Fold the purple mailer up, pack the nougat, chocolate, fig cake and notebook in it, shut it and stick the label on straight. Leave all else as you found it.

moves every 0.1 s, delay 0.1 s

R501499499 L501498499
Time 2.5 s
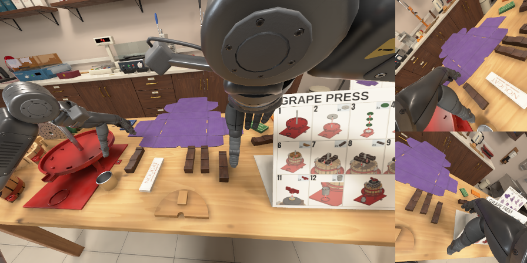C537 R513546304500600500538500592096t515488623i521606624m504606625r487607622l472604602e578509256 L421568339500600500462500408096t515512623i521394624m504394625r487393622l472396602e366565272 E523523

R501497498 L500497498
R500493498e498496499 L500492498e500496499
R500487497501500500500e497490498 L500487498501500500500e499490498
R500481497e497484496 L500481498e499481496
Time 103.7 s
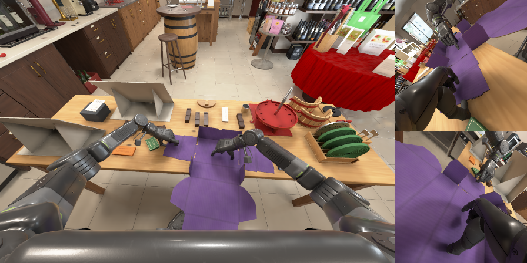C552 R528663337498600502402498520065t517489622i516597626m507543574r490540566l479539560e599608274 L456665356522598499403522508028t516484608i516425607m506457575r490460566l479461559e402599293 E500552

Ri501497501 L510479499t500495498
L514474498
L519474496t500494497
Ri501498500 L521479496t500494497e495494500
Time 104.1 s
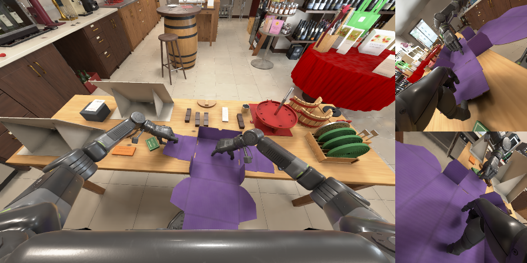C552 R528663337498600502402498519065t517489622i516596626m507543574r490540566l479539560e600608274 L458657356524597498403524508028t516484607i516425607m506457575r490460566l479461559e399596293 E500552

L518488497t501494497e498496501
Ri501499500 Lt500495498
hold
Ri502498501
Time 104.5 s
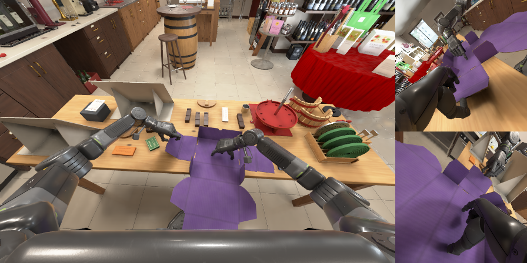C552 R528663338498600502402498519066t516489622i515597626m507543574r490540566l479539560e600608274 L461651355524597499403524508023t517479605i516425607m506457575r490460566l479461559e398594294 E500552

L507505498t500499500
Lt500500501
L502506499t500501501
L491508501t499501501
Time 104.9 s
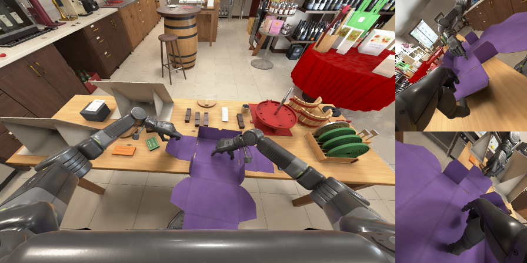C552 R528663338498600502402498520065t516489622i515597626m507543574r490540566l479539560e600608274 L461651355524597499403524508023t517479605i516425607m506457575r490460566l479461559e397594294 E500552

L482512503t499501501
L478514505500500499500
L482518504t500502500
Ri501498500 L491524502t500501500
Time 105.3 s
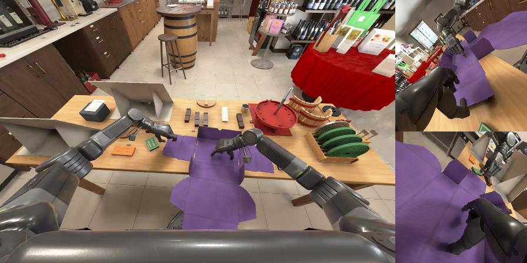C552 R528663337498600501402498520065t516490622i516597626m507543574r490540566l479539560e599608274 L455655356525597498404525509024t516480606i516425607m506457575r490460566l479461559e397595293 E500552

L501525500
L507519499
L511507499
L512497499
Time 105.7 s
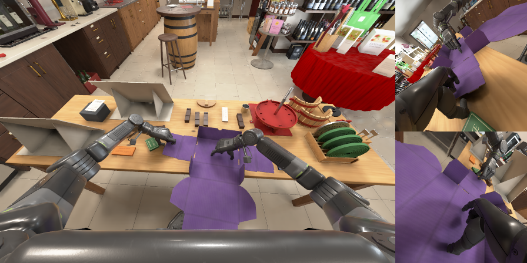C552 R528663337499600501402498520065t517490622i516598625m507543574r490540566l479539560e599608274 L455664356526597498404526509025t516481606i516425607m506457575r490460566l479461559e402599293 E500552

Ri501497501 L512488499
Ri501496501 L512482498e491493500
L512479498
Ri501495501 L512478498
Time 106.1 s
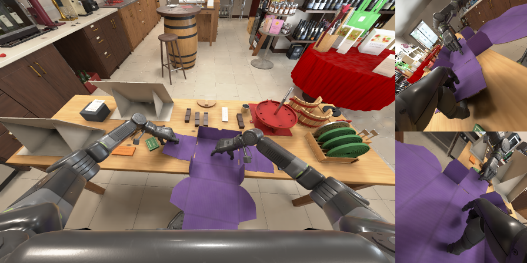C552 R528663337498600501402498519065t517490622i515597625m507543574r490540566l479539560e599608274 L459661355525597498404525509025t516481606i516425607m506457575r490460566l479461559e400598293 E500552

L515477498
Ri502494502 L518476497t500501500
L522474497
L525472496t501500500
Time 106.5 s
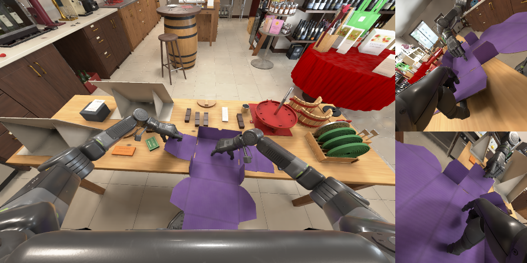C552 R528662337498600502402498519065t517489622i515597626m507543574r490540566l479539560e599608274 L466650354525597498404525509026t516482606i516425607m506457575r490460566l479461559e398595294 E500552

L528471496
Ri502495501 L529473495t501499500
Ri501496501 L531476495e505492509
Ri501497500 L533478495t500499500
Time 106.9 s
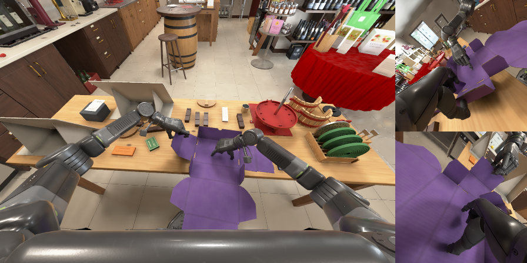C552 R528662337498600502402498520065t517489622i516597626m507543574r490540566l479539560e599608274 L475640352525597498404525509026t517482606i516425607m506457575r490460566l479461559e398593295 E500552

L535482494
Ri501498500 L537486494
L538490494
Ri501497501 L538494494
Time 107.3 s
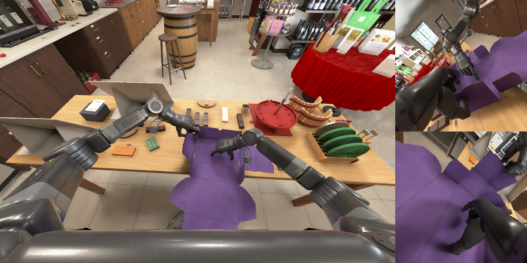C552 R528663337498600502402498519066t517490622i515597625m507543574r490540566l479539560e599608274 L490632349525597498404525509026t517482606i516425607m506457575r490460566l479461559e404591301 E500552

Ri501496501 L535497494
L528500495m500500499e515500508
Ri501495501 L518501497
L509501499
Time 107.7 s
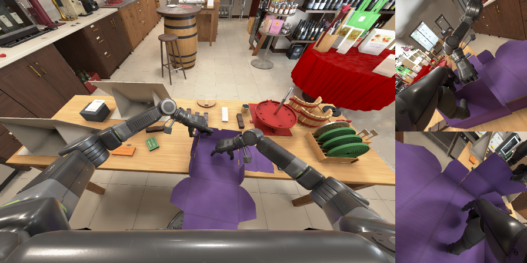C552 R528663337498600501402498519065t517490622i515597626m507543574r490540566l479539560e599608274 L503631347525597498404525509026t516482607i516425607m506456575r490460566l479461559e410591304 E500552

hold
Ri501494501
hold
Ri502494502
L500497501
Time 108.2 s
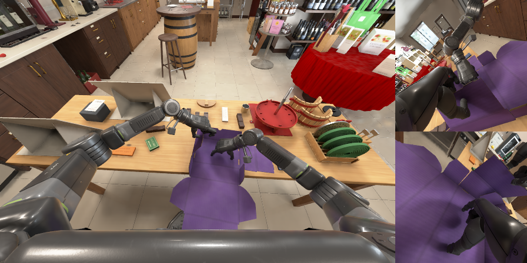C552 R528662337498600502402498519066t517490622i515597625m507543574r490540566l479539560e599608274 L505631347525597498404525509025t516481607i516425607m506457574r490460566l479461559e411591304 E500552

L503490501
L505483501
Ri501495501 L507478501499500499500
Ri501496500 L506479501
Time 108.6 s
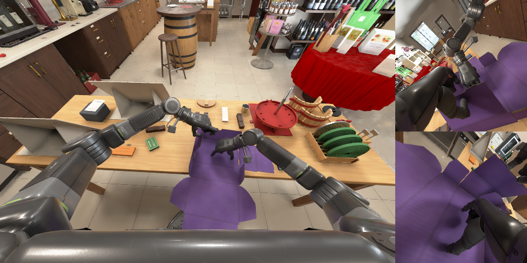C552 R528662337498600502402498520065t517490622i516597626m507543574r490540566l479539560e599608274 L506627347525597498404525509025t516481607i516425607m506457574r490460566l479461559e411589305 E500552

Ri501497500 L504487501t499500500
hold
L500500501
hold
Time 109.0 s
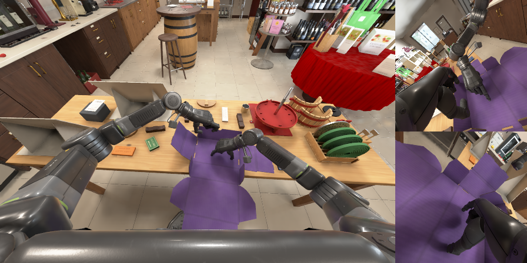C552 R528663337498600501402498519065t517490622i515597625m507543574r490540566l479539560e599608274 L507622347526597497404526509025t516481607i516425607m506457574r490460566l479461559e412588306 E500552

Ri501496501 Lt501500500
Ri501495501 Lt501501502i500499503
Lt502505509i499492511
Ri501494502 Lt502515515i498481516
Lt499524514i499475512
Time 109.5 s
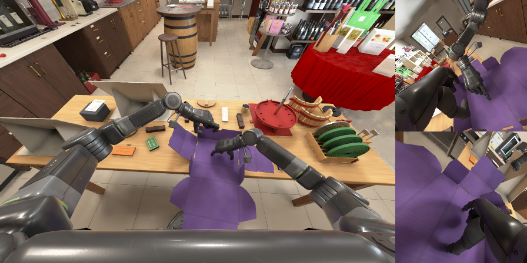C552 R528662337498600501402498519065t517490622i515597626m507543574r490540566l479539560e599608274 L507622347526597497404526509037t518488616i515414620m506457574r490460566l479461559e412588306 E500552

Lt497524507i501481504
Lt500515501
Ri502495501 Lt499506499i501498499
Ri502496500 Lt499502499i500497499
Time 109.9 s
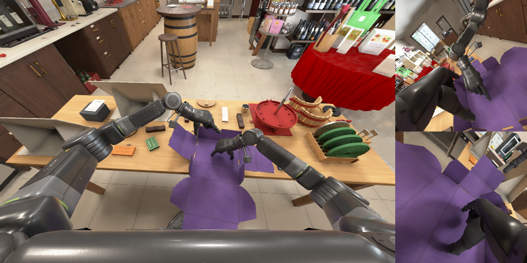C552 R528662337498600502402498519065t517490622i515597626m507543574r490540566l479539560e599608274 L507622347526597497404526509068t516511623i516398625m506457574r490460566l479461559e412588306 E500552

Ri502497500
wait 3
Ri501495501
Ri501495502
Ri501494502
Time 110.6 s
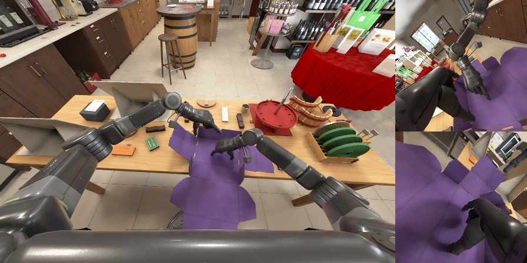C552 R528663337498600501402498520066t517490622i516597625m507543574r490540566l479539560e599608274 L507623347526597497404526509071t515512623i515395624m506457574r490460566l479461559e412588306 E500552

hold
hold
R499514496i501495501 L497500501500499500500 B500500498
R496514496498499498500i501496501 L494500501500498500500 B500499494
R492514497498498498500 L490500501500497500500 B501499489
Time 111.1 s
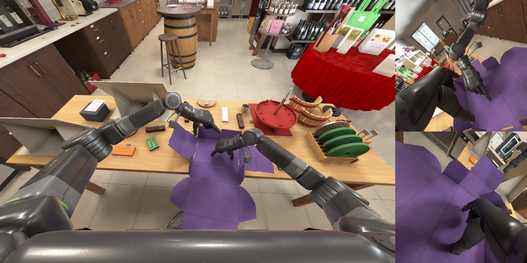C552 R527662337498600501402498519065t516490622i515597626m507543574r490540566l479539560e598608274 L507623347526597498404526508071t515512623i515395624m506457574r490460566l479461559e411588306 E500552

R489514498499496498500i502497500 L486500500500497500500 B501499485
R486514498499496498500 L483500500500497500500 B501499482
R485514498499496498500i501498500 L481500500500496500500 B501498480
R484514498498496498500i501497501 L481499499500496500500 B502498480
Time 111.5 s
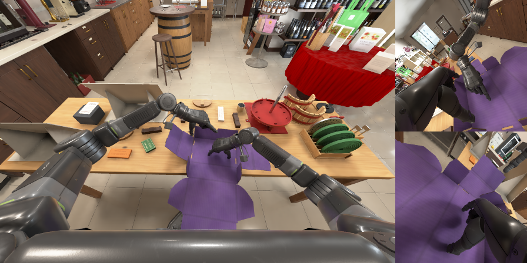C552 R523662338498600502401498515066t517490622i516597625m507543574r490540566l479539560e595609277 L502623347526597499404526504071t515512623i515395624m506457574r490460566l479461559e407588304 E500552

R484514498498495498500 L482500499500496500500 B502498480
R485514498499496498500i501495501 L483500500499496500500e484496492 B501498481
R487514497499496498500i501495501 L484500500499496500500 B501498483
R490514496499497498500 L487499500500497500500 B501499486
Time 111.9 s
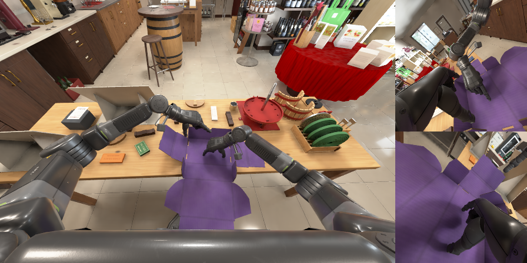C552 R516663339498600501400498510065t517490622i516598626m507543574r490540566l479539560e590610281 L495623347526597500403526499071t515512623i515395624m506457574r490460566l479461559e400587300 E500552

R494514496 L492500499500498500500 B501500490
R498514496499499498500i501494501 L496500500
L498500500
hold
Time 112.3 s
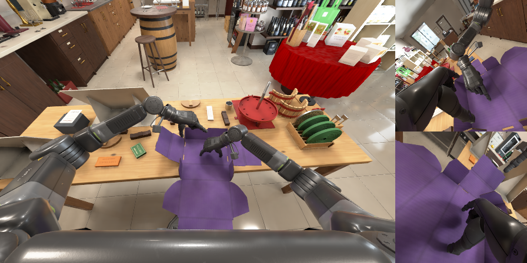C552 R513663339498600502400498507065t517490622i516598625m507543574r490540566l479539560e588610282 L491623346526597501404526496071t515512623i515395624m506457574r490460566l479461559e397587298 E500552

Ri501494502
hold
hold
hold
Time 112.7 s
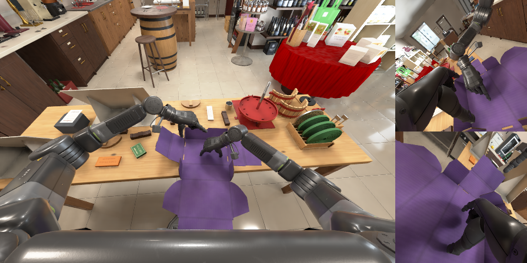C552 R513663339498600502400498506065t517489622i515597626m507543574r490540566l479539560e588610282 L491623346526597501404526496071t515512623i515395624m506457574r490460566l479461559e396587298 E500552

R500500501500500500500i501495501
Ri501496500
Ri501497500
R500500499t499500500i500501500 L499499497t500491502i499503501
R500495498t499501500 L495502489502500500500t500485502i499509502
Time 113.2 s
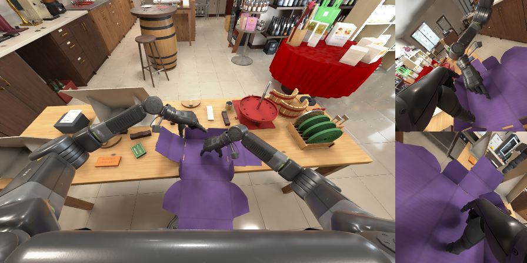C552 R513662339497600501400497506063t518491622i517594626m507543574r490540566l479539560e588610281 L491623346526597501404526496071t515512623i515395624m506457574r490460566l479461559e397587297 E500552

R500491499t498501500 L490505479504501501500t500484501i500512501
R500487504500501499500t498498501i499504499 L483509465507501502500t500488500i500512500
R500488508499501499500t498497501i499509498 L477512454510501502500t500489500i500509500
R499496511499501498500i499509497 L474515447511502502500t500487500i500511500
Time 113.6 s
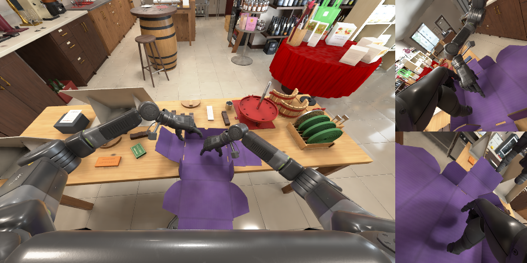C552 R513659340498600501400498507066t516489623i516597626m507543574r490540566l479539560e588609283 L486625337524597507403525498045t515493624i515410625m506457574r490460566l479461559e386587288 E500552

R499506511499501498500i499506498 L474515448511502502500t500486500i500512500
R499512508t500499500 L478513454509502502500t500489500i500510500
R501513504 L482510464507501502500t500491500i500511500
R501512500 L490506478t500502500i500502500
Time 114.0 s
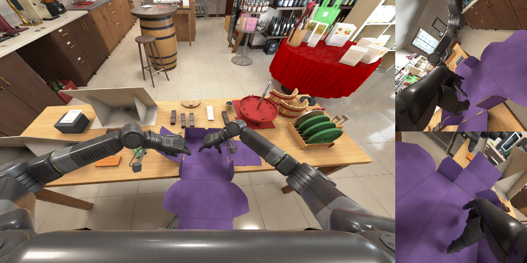C552 R513662344500600500400500508071t515488623i515605624m507543574r490540566l479539560e585609286 L476631318522595521403522504023t515478625i515423626m506457574r490460566l479461559e374585273 E500552

R501511499 L496503490502500501500t501495499i501508499m500500499r500500499l500500499
R501510499 Lt500499500i500504500m500500501r501500500l500500501
R502512499t500502501i501500500 Lt500497499i500505499m500500501l501500500
Ri501501500 Lt501490498i501511498m500500498r500499498l500500498
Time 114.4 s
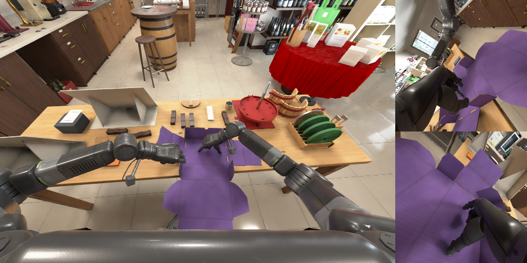C552 R512663345499600501400499508073t515486622i515605624m507543574r490540566l479539560e584610286 L474632315521595524402521504017t515475624i516430625m506457574r490460565l478461559e373585271 E500552

Rt500503501 Lt500498500i500503500m500499500r500499500l501500500
Rt499504501 L500501501t500493499i500507499m500500499r500500499l500500499
L500504501t499504501i499496501m500500502r500500502l500500501
Rt499505502 L500511501m500500501
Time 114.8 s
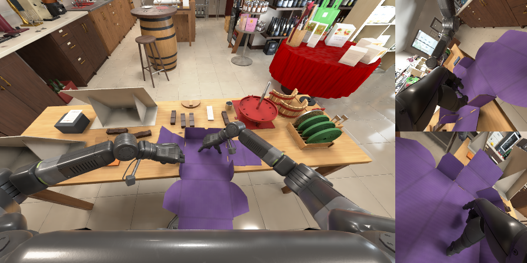C552 R512663345499600501400499508074t516485622i515605624m507543574r490540566l479539560e584610286 L474632315521595524402521504009t516470623i516436625m506456573r490460565l479461559e373585271 E500552

L501518502
Rt499506502 L501523502
Rt499506502 L501525501e503506500
Rt499506502 L500527501
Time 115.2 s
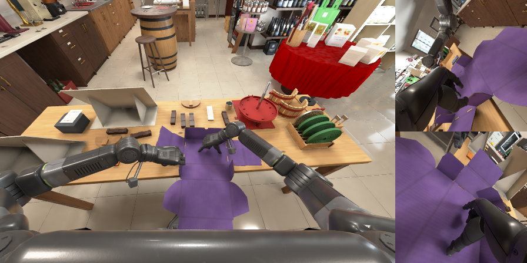C552 R512663345500600501400499508073t516486622i515605624m507543574r490540566l479539560e584610286 L474639315521595524402521504013t515473624i515433625m506456574r490460566l479461559e374587271 E500552

Rt499507502 L500526501
L500522501
Ri500501499 L501516501
L501509501
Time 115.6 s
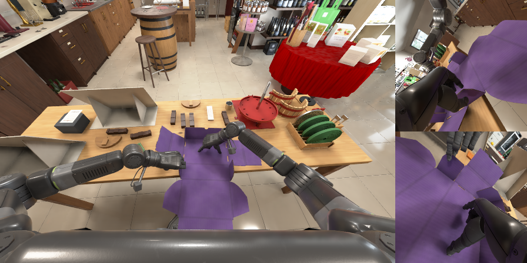C552 R512663345500600501400500508073t515486622i515606624m507543574r490540566l479539560e584610286 L474649315521595524402521504014t515473624i515433625m506456574r490460566l479461559e375590271 E500552

Rt499508502
L500500502
hold
Rt498509503
hold
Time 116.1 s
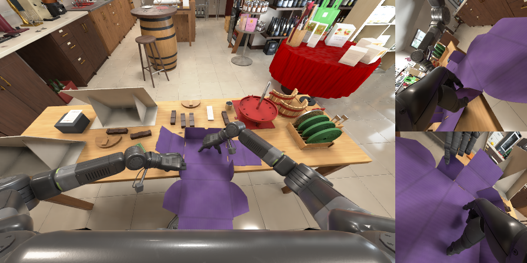C552 R512663345500600501400500508073t515486622i515605624m507543574r490540566l479539560e584610286 L474651315521595524402521504014t515473624i515433625m506456574r490460566l479461559e376591271 E500552

Rt498510503
L500499502
hold
Rt499510503
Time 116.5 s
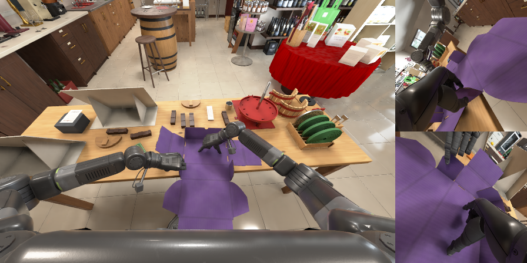C552 R512663345500600501400500508072t515487623i515605624m507543574r490540566l479539560e584610286 L474651315521595524402521504014t515473624i515433625m506456574r490460566l479461559e376591271 E500552

Ri500503499 L501500502
Rt499511503
hold
Lt500495500i500505500
hold
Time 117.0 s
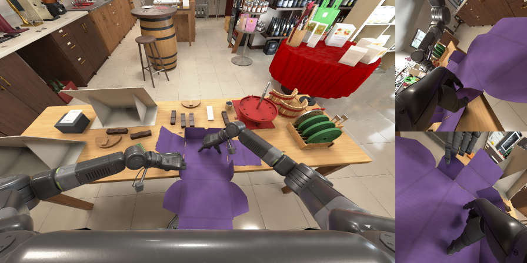C552 R512663345500600501400500508072t515488623i515607623m507543574r490540566l479539560e584609286 L474651315521595524402521504013t515473624i515433625m506456574r490460566l479461559e376591271 E500552

Ri500499500 Li500505500
Lt500496500i500505500
Li500505500
Lt500496500i501505500
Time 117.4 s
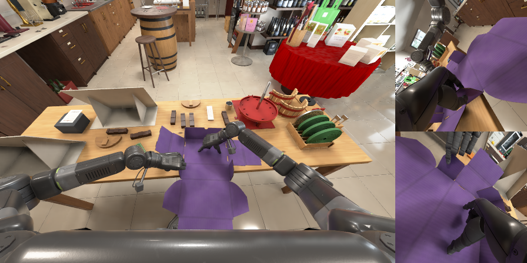C552 R512663345500600501400500508072t515488623i515606624m507543574r490540566l479539560e584609286 L474651315521595524402521504004t515467624i515440626m506456574r490460566l479461559e376591271 E500552

Lt500496500i501505500
Lt500496500i501505500
Lt500496500i500505500
Lt500496500i500504499
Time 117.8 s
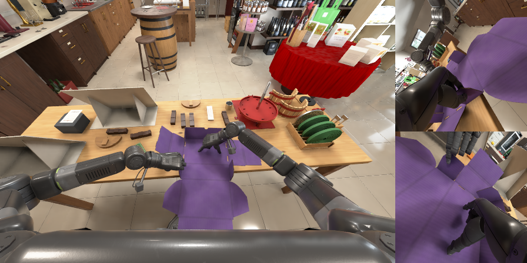C552 R512663345500600501400500508072t515487623i515606624m507543574r490540566l479539560e584610286 L474651315521595524402521504000t515463624i517446626m506456574r490460566l479461559e376591271 E500552

Lt500499500i500503499
Ri501500500 Lt501492497i502509496m500500499r500500499l500500499
Lt502484493i503517493m500500497r500500497l501500497
Lt502479491i504521491
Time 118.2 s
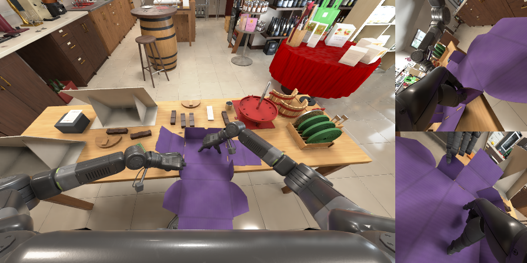C552 R512663345500600501400500508072t515487623i515606624m507543574r490540566l479539560e584610286 L474651315521595524402521504000t515462624i517448625m506456574r490460566l478461559e376591271 E500552

Rt499511503 Lm500500497r500500497l501499497
Lm500500497r500500497
Lm500500497r500500497l500500498
L500498504498501500500m500500497r500500497l500500498
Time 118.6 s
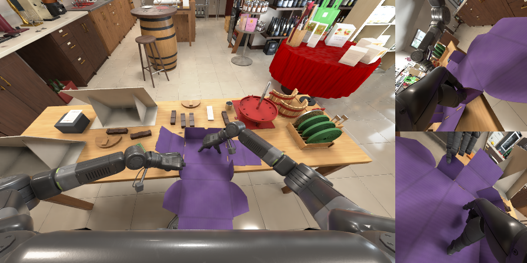C552 R512663345500600501400500508072t515487623i515606624m507543574r490540566l479539560e584610286 L474651315521595524402521504000t515461624i517449625m506456569r490460562l479460555e376591271 E500552

L500495509497501500500
L501491515495501500500m500500497r500499497l500499498
L502489520494501500500
L502489524494501500500i504519491m500500497l500499498
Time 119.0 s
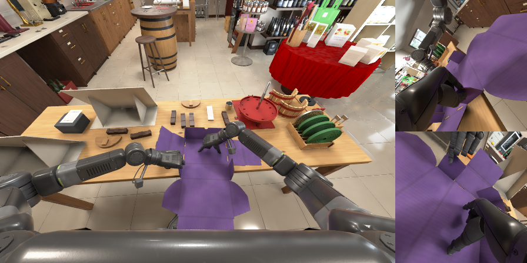C552 R512663346500600501400500508072t515488623i515606624m507543574r490540566l479539560e584610287 L474649317521596519402521505000t516461624i517449625m506456567r491459559l479460553e377590273 E500552

L502490526494501500500r499499498
L502492526494502500500
L503495527494502500500m500499499r499499499l500499499
Ri504499500 L503499527494501500500
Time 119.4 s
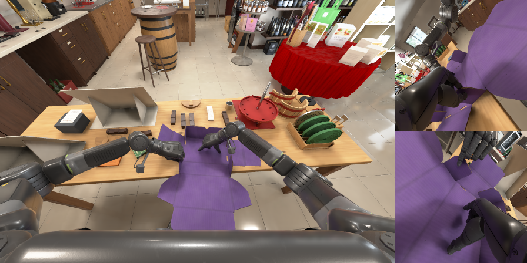C552 R512663346501600501400500509071t515488623i513606623m507543574r490540566l479539560e584609286 L475646326522597508402521505000t516462624i517450625m506456564r490458556l478459551e382591281 E500552

L502503526494501501500
Rt501510502i505500500 L501505521496501501500
Rt501509502 L501505514498500501500
Ri506501500 L500505507499500500500
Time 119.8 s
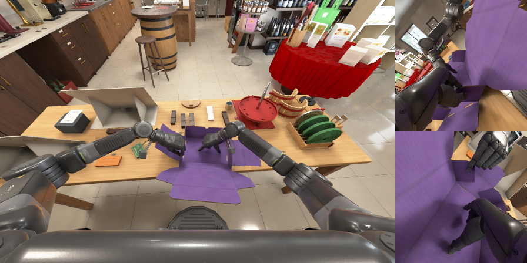C552 R512663346501600501400500509071t514489623i513606623m507543574r490540566l479539560e584610287 L475646333521598501402521505000t517461624i517449625m506455563r490458556l478458551e387592286 E500552

hold
Rt501509503i506501500
hold
hold
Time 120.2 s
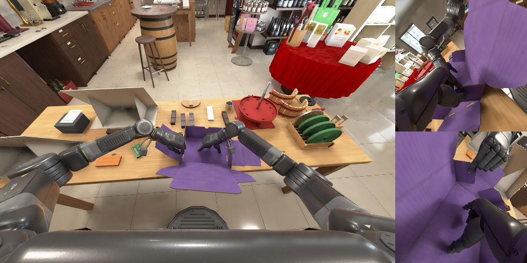C552 R512663346501600501400501509071t515489623i515607623m507543574r490540566l479539560e584609287 L475646334521598500402521505000t517460624i517448625m506455563r490458556l478458551e387592286 E500552

R502506495i505502499 Lt500477490i505524488r500499500
R503498496t501508502 Lt502467483i507534479
R505483500498496503500i504502499 Lt502466481i508535477
R507466506499494506500 L500504502
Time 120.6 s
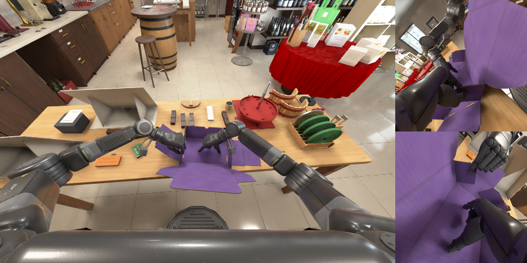C552 R513662345501600500400501508066t514494625i519606624m507543574r490540566l479539560e585609286 L475646334521598500402521505000t516460623i517449625m506455563r490457556l478458551e387592286 E500552

R509451513500493508500t501496499i498502499
R513447515500492509500t500492498i496501499 L500504501
R521454512500495511500 L500505504
R531467506501499513500t499496499i498502499 L499506508499501500500
